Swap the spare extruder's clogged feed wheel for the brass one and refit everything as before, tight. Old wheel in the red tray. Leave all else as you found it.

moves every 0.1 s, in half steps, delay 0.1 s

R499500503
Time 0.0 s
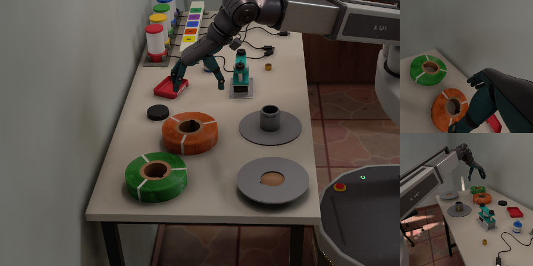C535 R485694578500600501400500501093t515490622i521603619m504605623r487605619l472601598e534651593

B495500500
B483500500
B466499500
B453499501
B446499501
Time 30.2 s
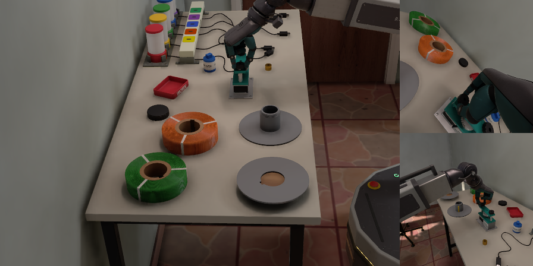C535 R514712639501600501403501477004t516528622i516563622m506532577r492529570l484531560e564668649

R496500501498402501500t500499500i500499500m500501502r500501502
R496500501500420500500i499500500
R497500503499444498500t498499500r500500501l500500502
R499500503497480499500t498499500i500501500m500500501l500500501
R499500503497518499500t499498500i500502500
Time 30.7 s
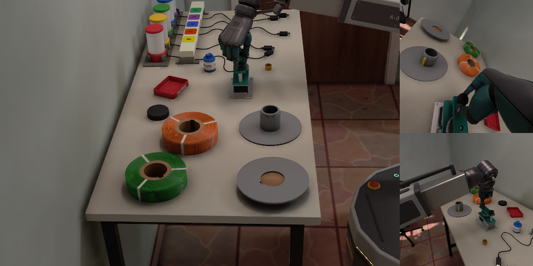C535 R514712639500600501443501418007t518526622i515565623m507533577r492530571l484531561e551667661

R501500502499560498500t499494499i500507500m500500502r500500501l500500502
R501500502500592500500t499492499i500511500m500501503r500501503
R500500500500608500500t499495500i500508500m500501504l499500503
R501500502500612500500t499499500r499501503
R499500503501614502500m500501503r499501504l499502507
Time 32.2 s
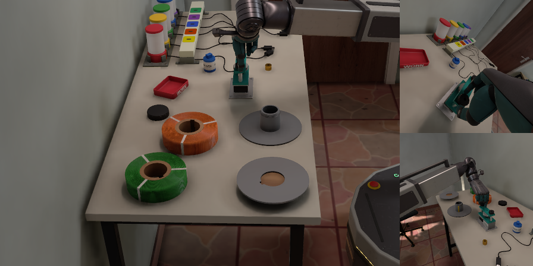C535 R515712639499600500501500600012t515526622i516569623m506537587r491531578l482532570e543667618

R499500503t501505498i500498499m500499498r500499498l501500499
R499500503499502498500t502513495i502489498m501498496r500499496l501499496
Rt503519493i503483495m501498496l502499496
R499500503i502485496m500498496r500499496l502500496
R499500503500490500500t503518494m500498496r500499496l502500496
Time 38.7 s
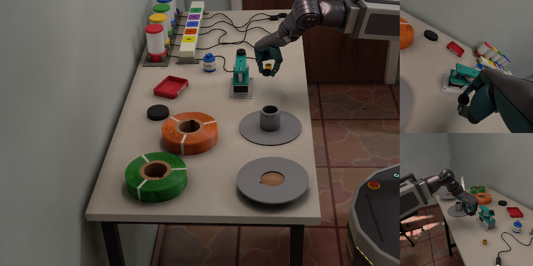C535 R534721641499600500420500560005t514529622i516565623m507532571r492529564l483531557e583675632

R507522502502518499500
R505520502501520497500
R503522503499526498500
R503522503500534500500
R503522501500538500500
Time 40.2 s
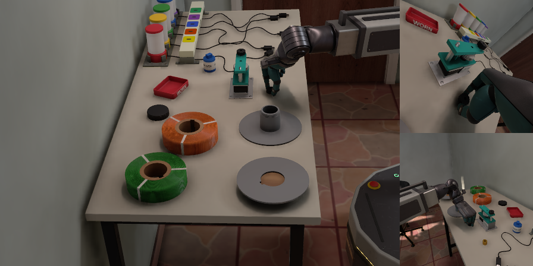C535 R537736641500600500463500593005t515529622i516565623m507532571r492529564l483531557e575688623

Rt502515496i502486497
R498504501t501512497i501489498
R498502501t501504499i501496499r500500499l500500501
R498500501500498500500t500499500i501500500r500500501l499500500
Rt500499500i500501500r500500499l501500500
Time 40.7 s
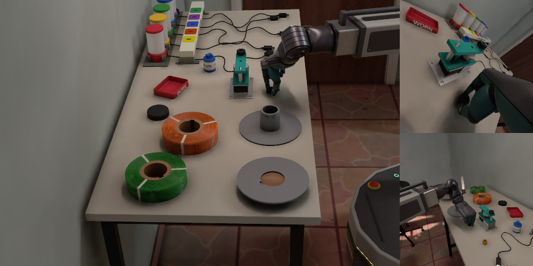C535 R537736641500600500463500593004t515529622i515565623m507532571r492529565l483531557e575687623

R498500501500500500500t500499500i500501500r500500499l501500500
R499500503500502500500t500499500i500501500
R499498503t500497500i500503500
R499490503t500492500i499508500m500500503r500500503l500500502
R498478501500502500500t500499500i499501500l500500508
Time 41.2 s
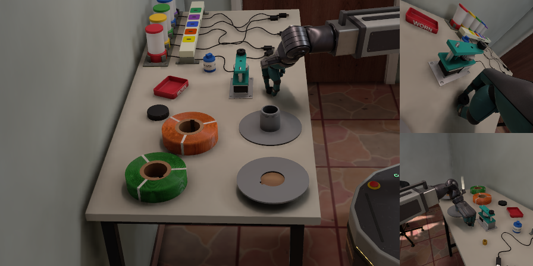C535 R537736641500600500464500593008t515527622i516567623m507532571r492529565l483531556e575687623

R495460504500510500500t500498500i499503500m500502510r499501509l500500506
R492442507500520500500t500497500i500505500m500502507l500501508
R485432516500530500500i500505500l499501505
R477430525500534500500m499501503r500501503l499501504
R468434533499536498500t500498500m499501503r500501503
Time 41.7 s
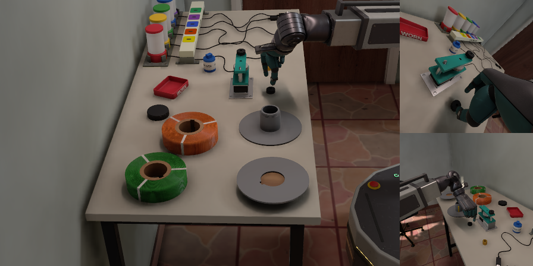C535 R536724643499600500476500597019t515521622i515575623m507534580r491530574l482532565e570678623

R460442541499536498500m500501503l500501502
R455448544500536500500m500501503r500501502l501500504
R452456550500534500500m500501503
R450464550500530500500m500501503l500500502
R450474550500526500500
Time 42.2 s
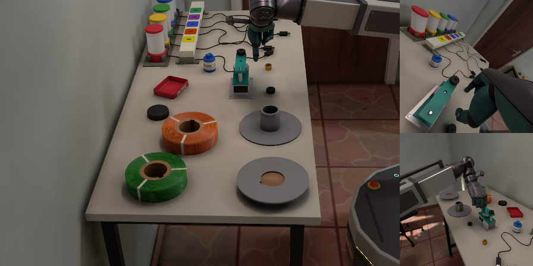C535 R526709653500600500509500600022t515519622i515576623m506535584r491531578l482532570e551664629

R460486541500518500500m500501502
R472502529500512500500
R487522516502510499500
R496534506502510499500
R498532501500508500500
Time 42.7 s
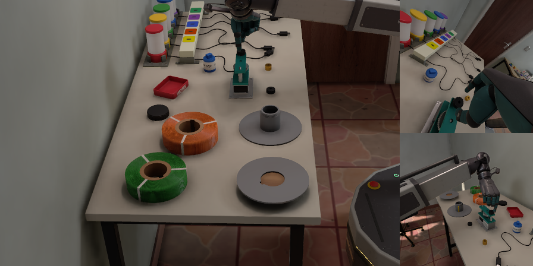C535 R517707661500600500525500597022t515519622i515576623m506537587r491531578l482532570e538662636

R498522501t500502500i500497500
R498512501500502500500t500505500i500493500
R501506502t500508500i500490500
Rt500510500
R499500503500498500500t500510500i501494499
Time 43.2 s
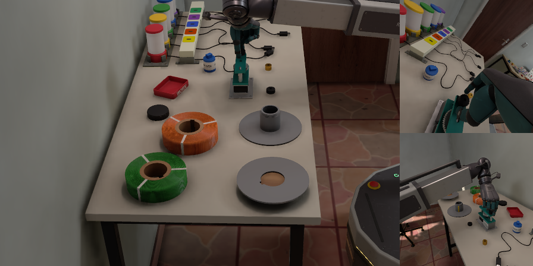C535 R517712661500600500529500596015t515523622i515569623m506537587r491531578l482532570e536667636

R498500501t500499500i500499500
R498500501500500500500t501504498i501494499m500499499r500500498l501500500
R499500503500502500500t502510496i502487498m500498496r500499496l501499497
Rt502515495i503483496r500499496l502499496
Rt501510497i501489498m500498496r500499496l502499496
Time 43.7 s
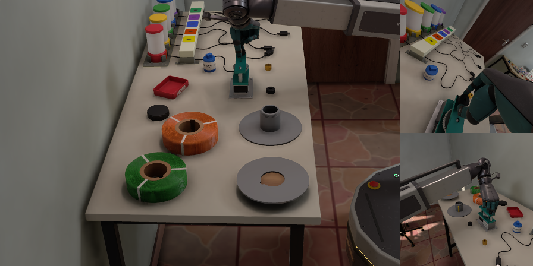C535 R517712661500600500529500596007t515528622i515565623m506536586r491531577l482532569e537667636

Rt501507498i501493499m500498496r500499496l502500496
R498500501500498500500t501506498i501494499m500498496r500499496l501499496
R500500500500484500500t501507498i501493499m500499496r500499496l501499496
R502500499500464500500t501508498m500499496r500499496l501499496
R500500500498430501500m500499496r500499496
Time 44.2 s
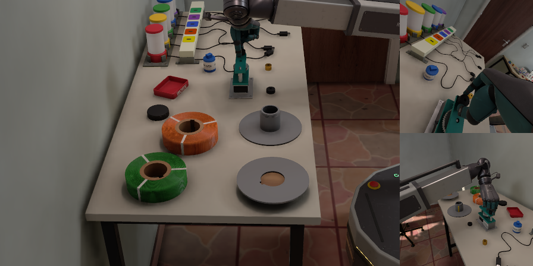C535 R517712662500600500525500597006t515527622i516564622m506533579r492529572l484530562e538667636

R498500501498402501500t500509497i501492498m500499496r500499496
R500500500500390500500t500511497i502489498m500499496r500499496l500501499
R499500503501386502500t500513496i502487497m500500496r500500496l500501499
R499500503501386502500t500514495i502484496l500501499
R498500501499386503500t500517494i502482495m500501498r500500497l500501499
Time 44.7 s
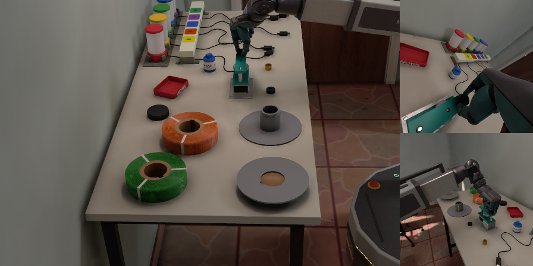C535 R516712661501600500446501584005t516528621i516564622m507532573r492528567l483530558e558667642

R498500501499386503500t500519493i503481494m500501498r500500497
R499500503499386503500
R499500503499386503500
R499500503498386501500
R497500503500386500500
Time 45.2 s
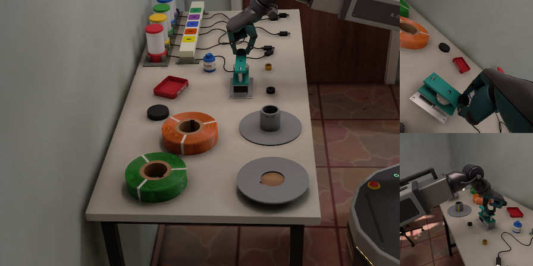C535 R516713661501600500400501497005t515528621i516563622m507533570r492528564l483531556e568668663

R497500503498390501500t500514496i502486497
R497500503498414501500t500505499i501495499r500500499
R497500503498446501500t499500500i500501500r500500501
R497500503497488499500t499500500r499500500
R497500503497526499500t498500500i500501500r500500499
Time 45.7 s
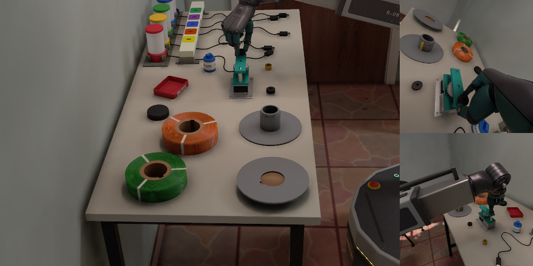C535 R516712661499600501434500425007t517527622i516564623m507533570r492528565l483531556e556667678

R497500503499568498500t498499500r500500499
R499502503500596500500t498497499i500503500
R501502502500610500500t499494499i500506500m500500504r500500503l500499504
R501500502500614500500t499495500i499507500m500501506l500500504
R500500500501614502500t500497501i499506501m500502511r499502508l499501507
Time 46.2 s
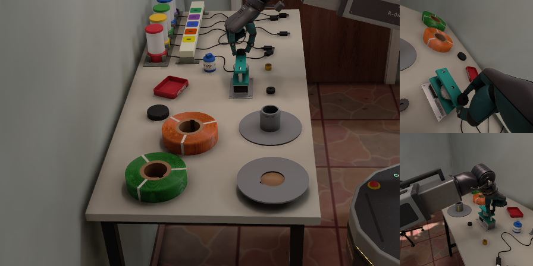C535 R516713661501600500403501477012t515523621i516568623m507533571r492528566l483531557e566668668

R500500500501614502500m500502507r499502507l500500505
R501500502502614499500i500502500m500503505r500501505l500501508
R499500503502614499500t500503500i500495500m499502507r500502505l500501508
R498500501502616499500t500507500i500491499
R500500500502616499500t500509500i501490499m500500504l500501503
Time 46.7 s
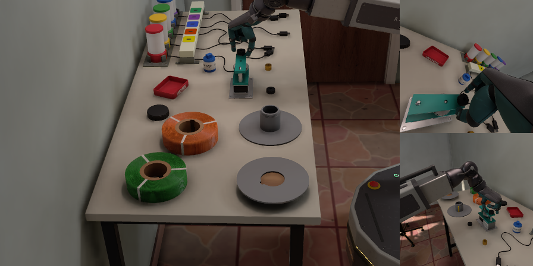C535 R517712662500600499430501571019t515521622i515573623m506536583r492530576l482531568e563668646

R500500500501616497500t500502500i500497500
R500500500501608497500t501504498i501494499m500500499r500499499l500500499
R500500500501584497500t502511496i502486497m500498496r500499496l501499497
R500500500499554498500t503519493i503479494m500498496l502499496
R500500500499512498500m500498496r500499496l502499496
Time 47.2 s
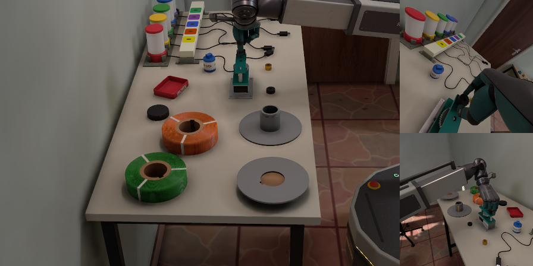C535 R517712661499600500517500599008t514527621i516564622m506536585r492531577l482532569e541667636

R498500501499474498500t503518494m500498496r500499496l502500496
R499500503499434498500m500498496r500499496l501499496
R497500503499404498500m500499496r500499496l501499496
R496500501500390500500m500499496r500499496l501499496
R496500501501388502500t501518494m501499496r500499496
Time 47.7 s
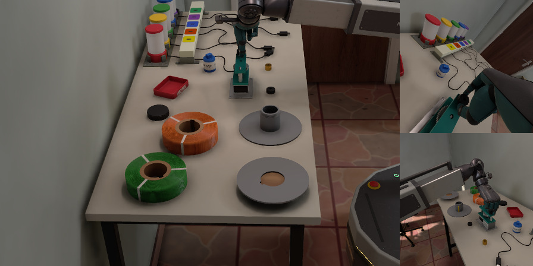C535 R517713661501600499483501599005t516528621i516563622m506533579r492530571l484530562e549667637

R498500501501386502500m501499496r500499496
R498500501501386502500m500499496r500499496l500501499
R498500501498388501500
R498500501498388501500m500500497r500500496l500501499
R496500500498386501500
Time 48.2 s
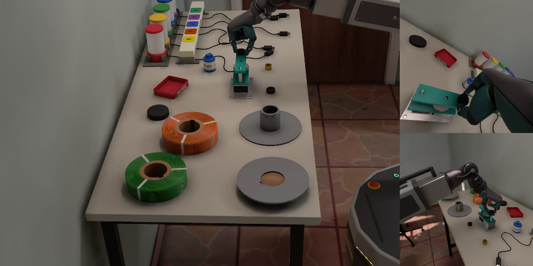C535 R516712661501600500407501537004t516528621i516563622m507532573r492528567l484530558e567668654

R497500499498386501500
R498500501498386501500t500518494m500501498r500501497
R498500501498392501500t500514496i502485497r500500498
R498500501497414499500t500505499i501495499m500500501r500500499
R498500501499446498500t499500500i500501500m500499501r500500501
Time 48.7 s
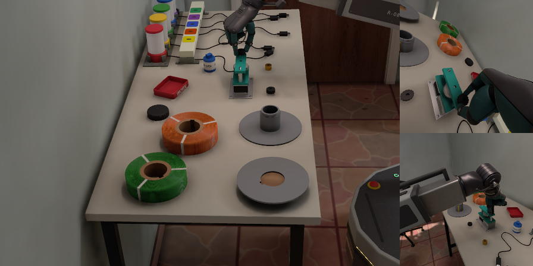C535 R516712661499600501419500441005t517528621i516563622m507533570r492529564l483531557e560668675

R498500501499488498500t499500500
R499502503499526496500t499499500
R499502503499566496500i500501500
R499502503499596498500t499497499i500503500
R501500502500610500500t499494499i500507500m500501503r499500503l500500502
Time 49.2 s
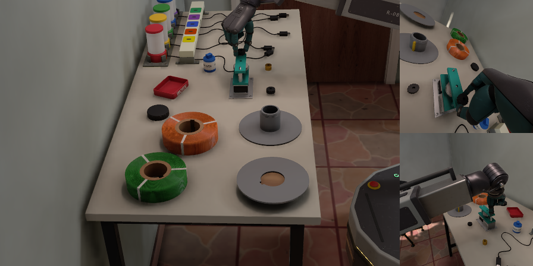C535 R516712661501600500419501441008t516525622i516566623m507532571r493529566l483531557e560667675

R500500500501614502500t499495500m500502506r499500505l499500505
R500500500501614502500i499505501m500501506r499502509l499501509
R500500500500614500500t500499501i500503501m499503510l500501506
R501500502500614500500i500502500r500502505
R501502502502616499500t500502501i500495500m499503508r500501504l500501506
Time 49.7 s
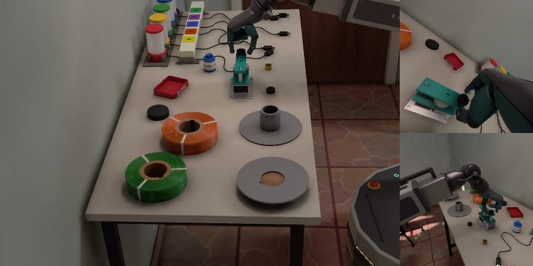C535 R516712661500600499407501537019t515520622i515574623m507533579r491530574l482531565e568668654

R501502502502616499500t500506500i500491499
R500500500501616497500t499509500i500490499
R500500500501614497500t499511500
R500500500501610497500t500504500i500498500
R500500500501586497500t501503499r500500499
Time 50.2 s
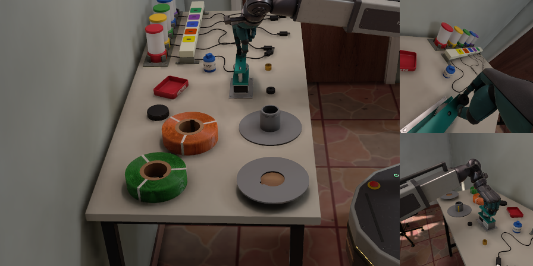C535 R517712661499600499483501599009t514527622i515565623m506536587r491531579l482532570e550667638

R500500500501554497500t503511496i501491498m500499497r500499497l500500498
R501502502500512496500t504518493i503483495m500498496r500499496l501499496
R499500503499474496500t504520493i503481495m500498496r500499496
R499500503499434498500t504520493i503481495m500498496r500499496l502499496
R496500501500404500500m501498496r500499496l501500496
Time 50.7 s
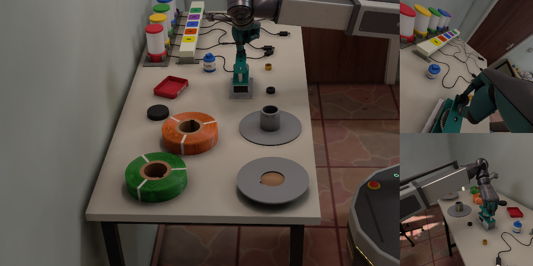C535 R517712661500600500517500599005t515529622i516563622m506535583r492530575l483531567e541667636

R496500501500390500500m501499496r500499496l501500496
R496500501501386502500t502520493m500499496r500499496l501499496
R496500501501386502500m500499496r500499496l501500496
R496502501501388502500m500499496r500499496
R496502501498388501500m500499496r500499496l500500498
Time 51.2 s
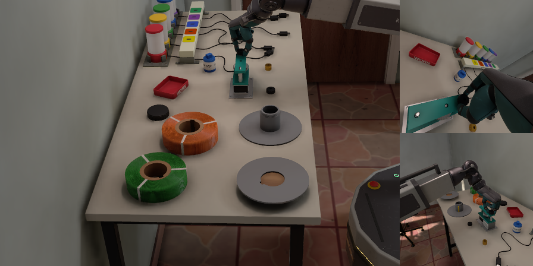C535 R517712661501600500429500570004t515529622i516563622m507533577r492529570l484530560e563668645

R498500501498386501500m500499496r500500496l500500498
R498500501498386501500
R496502501498388501500t502516495i502486497m500500498r500500498
R497502499498388501500t501505498i501495499m500500501r500500501l500500501
R497500499498390501500t499500500i500501500
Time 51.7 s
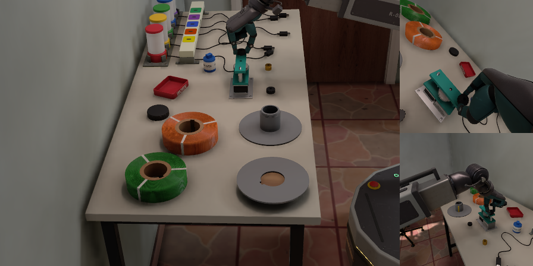C535 R516712661500600501403501477004t516528622i516563622m507531572r492528566l484531557e566668667

R498500501497414499500t499500500
R498500501499444498500t499500500i500501500
R498502501499472498500t499500499i500501500
Rt498498499i499503500
Rt498494499i499509500m500501503r500500503l500500504
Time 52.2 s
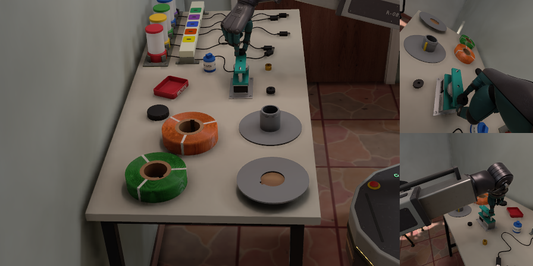C535 R516712661499600501437500423007t517526622i516565623m507531573r492528567l483531558e555667679

Rt498491500i499510500m500502507r500500504l499500505
Rt500495500i500507500m500501505l500499507
Rt500499500m500501503r500501503l499501508
R500500500m500501503r500501503
Rr500501503l500501503
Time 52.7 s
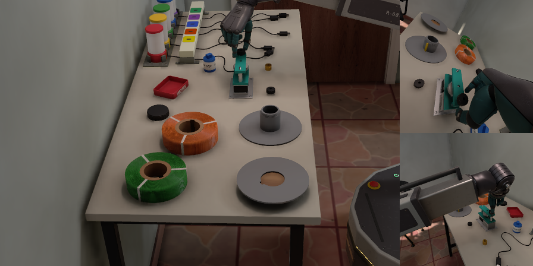C535 R516712661500600500437500422020t515519621i515575623m507533579r492529572l483530565e554667679

R500500500m499501503r499501503l500501502
Rm499501503l500501502
Rm500501503r499501502l500501502
Rm500501503r500501501l500501502
R500500500499508498500m500501503r500501501
R500500500499524498500m500501502
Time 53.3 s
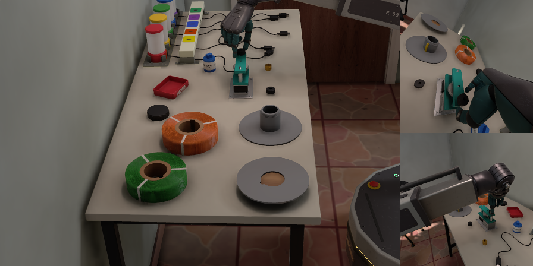C535 R516712661500600500437500423020t515520621i515575623m506535585r491531578l482532570e554667679

R499500503500552500500m500501501
R499500503500584500500
R501500502500604500500
R500500500501612502500
R501500502501614502500
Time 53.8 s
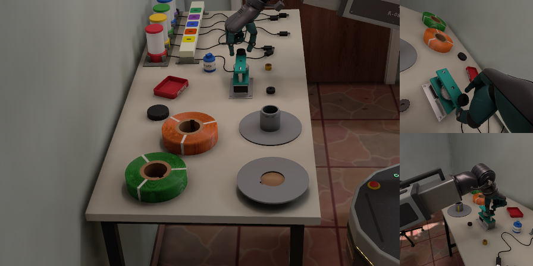C535 R516712661501600499403501477021t515520621i515575623m506536586r491531578l481532570e564668670

R501500502501614502500
R500500500502614499500
R498500501502614499500
R499500503502614499500t500503500i500499500
R501500502502614499500t500506500i500495500
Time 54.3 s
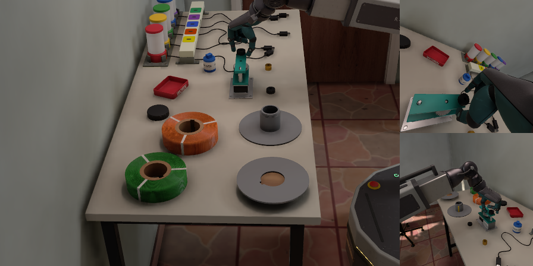C535 R517712661500600499430501571021t515520621i515575623m506536586r491531578l481532570e565668648

R500500500502614499500t500509501i500492500
R500500500501616497500t500510501i500490500
R500500500501598497500t501500500i500497500
R498500501501570497500t501505498i501496499m500500499r500500498l501500500
Rt503512496i502489498m500499496r500499496l501499497
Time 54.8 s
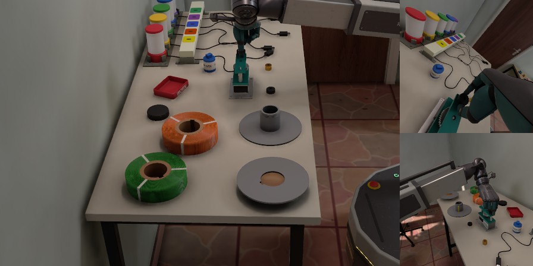C535 R517712661499600500517500599009t514527622i515567623m506536586r491531578l481532570e543667636

R498500501499494498500t503520493i503481495m500498496r500499496l502499496
R499500503499454498500m500498496r500499496
R499500503499416498500t503520493i503481495m500498496r500499496l502500496
R497500503500394500500m500499496r500499496l501499496
R496500501501386502500m500499496r500499496l501499496
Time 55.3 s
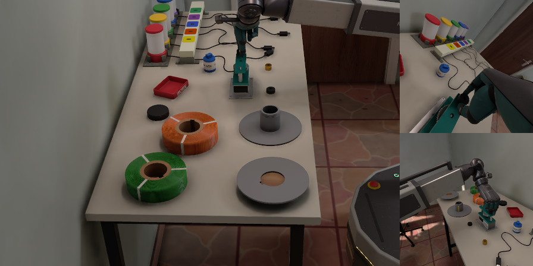C535 R517712661501600499483501599004t515530621i516564623m506533580r491530573l483531564e547667637

R496500501501386502500m500499496r500499496l501499496
R496502501501386502500m500499496r500499496l501500497
R496502501501388502500m500499496r500499496l501500497
R496500500500388500500m500499496r500500496
R496500500500388500500
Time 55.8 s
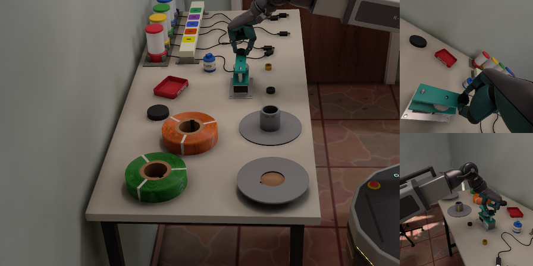C535 R517712661501600500407501537004t515530621i517564623m507532574r492528568l484530558e567668651

R496502500498386501500m500500497r500500496l500501499
R497502499498386501500
R497502499498386501500
R497502499498402501500t501510497i500491498r500500499
R497500499497428499500t499500500i499500500m500500501r500500501l500499501
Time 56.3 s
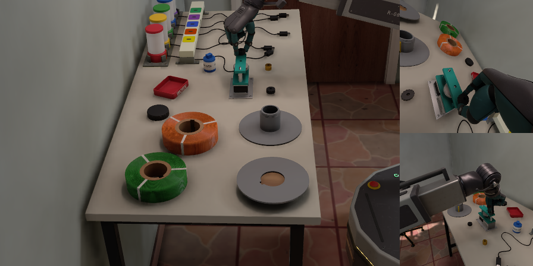C535 R516712661499600501419500441004t515529622i517564623m507532571r492528565l483531556e562668673

Rt499500500i500501500
R498502501499506498500t499500500i501501500
R500502500501548497500t499500499i501501500
R500502500499584498500i500501500
R500502500499606498500t500496499i500505500m500500501r500500501l501500501
